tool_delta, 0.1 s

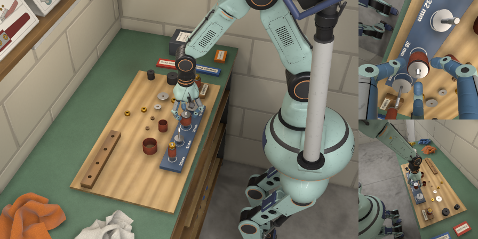R 25 1166 1257, 1 100 0, -95 1 31, 51, tips 0 -32 147, 28 16 147, -30 17 147. Base. Camera 1268, 0 69 72, 100 0 0

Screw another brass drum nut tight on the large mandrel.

R500500493500500499498t500500500i500500500m502499500 B500500500
